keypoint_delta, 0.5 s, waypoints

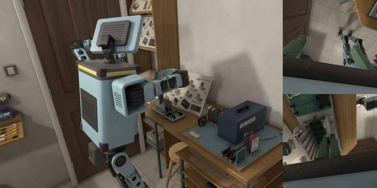R 72 690 1445, 1 100 0, -86 1 -51, 5. L -216 442 1670, 0 100 0, 58 0 -82, 110. Base. Camera 791, -4 39 92, 99 12 0

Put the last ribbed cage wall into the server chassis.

R501519502496501496504500501 L500500500 B500500500
